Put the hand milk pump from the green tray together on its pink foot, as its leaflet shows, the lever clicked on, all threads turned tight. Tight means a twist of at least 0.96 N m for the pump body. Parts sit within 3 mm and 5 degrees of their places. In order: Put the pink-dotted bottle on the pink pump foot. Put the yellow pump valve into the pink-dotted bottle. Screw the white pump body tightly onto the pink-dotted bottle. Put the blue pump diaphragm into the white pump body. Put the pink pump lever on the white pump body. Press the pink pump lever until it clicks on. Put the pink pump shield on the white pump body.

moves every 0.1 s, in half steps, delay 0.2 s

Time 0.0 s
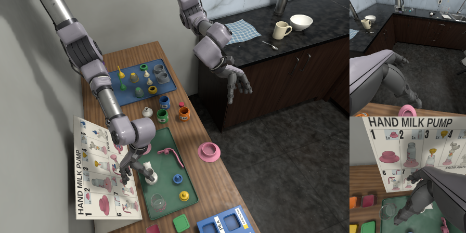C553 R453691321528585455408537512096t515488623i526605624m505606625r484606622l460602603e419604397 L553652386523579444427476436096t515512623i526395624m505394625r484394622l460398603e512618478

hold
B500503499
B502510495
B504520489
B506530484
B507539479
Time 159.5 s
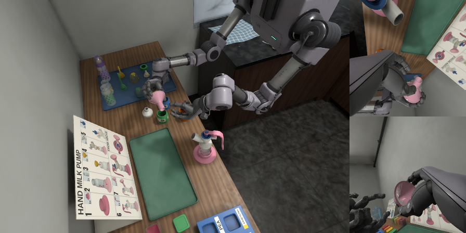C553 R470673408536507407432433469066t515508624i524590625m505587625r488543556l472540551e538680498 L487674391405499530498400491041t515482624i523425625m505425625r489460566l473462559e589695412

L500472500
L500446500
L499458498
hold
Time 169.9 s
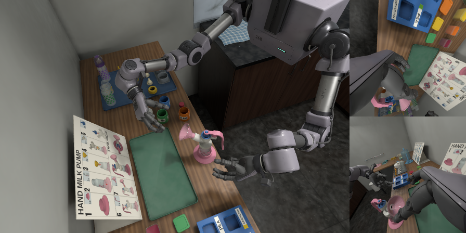C553 R478666374581557485484497401096t515491624i526602625m505602625r489540566l473538560e508645450 L528683324405504530499400509070t515495624i524410626m505411626r489460566l473462559e633689360

R501500502 L501500489m500499500
L500500497
hold
hold
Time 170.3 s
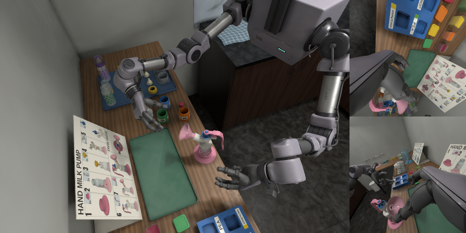C553 R477665374581557485484497401096t515491624i526602625m505602625r489540566l473538560e508645450 L529683319405504529499400509075t515498624i525409626m505408626r489460566l473462559e633688357

hold
hold
hold
hold
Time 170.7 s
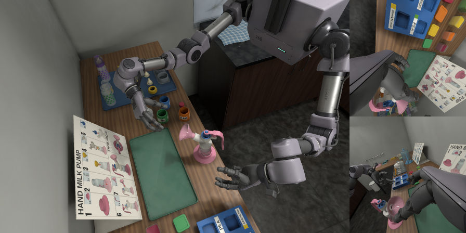C553 R477665374581557485484497401096t515491624i526603625m505602625r489540566l473538560e508645450 L529683319404504529499400509075t515498624i525409626m505408626r489460566l473462559e633688357

hold
hold
hold
hold
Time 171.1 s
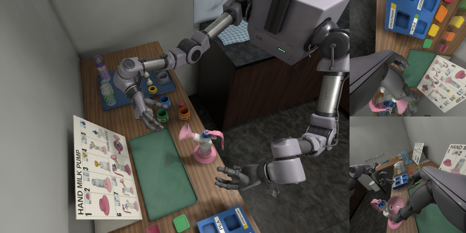C553 R477665374581557485484497401096t515491624i526602625m505602625r489540566l473538560e508645450 L529683319404504529499400509075t515498624i525409626m505408626r489460566l473462559e633688357

done
